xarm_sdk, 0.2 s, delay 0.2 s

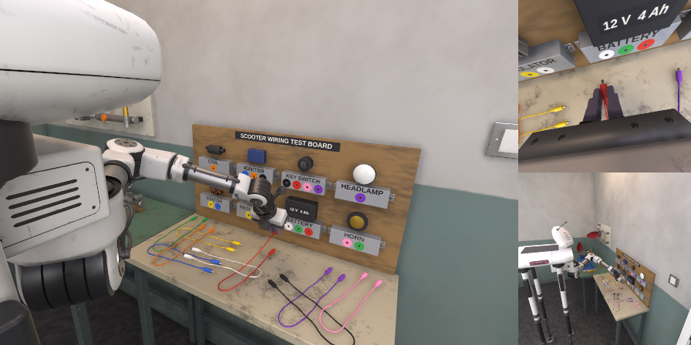R 822 -42 109, 57 -1 -82, -2 -100 0, 12. Base. Camera 84 -361 563, 84 44 -30, 47 -88 3
arm.set_servo_cartesian([821.7, -41.7, 108.8, -179.9, -35.1, -1.2])
arm.set_gripper_position(89)
base.move(0.0, 0.0, 0.0)

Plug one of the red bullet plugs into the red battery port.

arm.set_servo_cartesian([833.7, -123.4, 132.4, -179.9, -35.2, -1.0])
arm.set_gripper_position(1)
base.move(0.2, -0.1, 0.0)
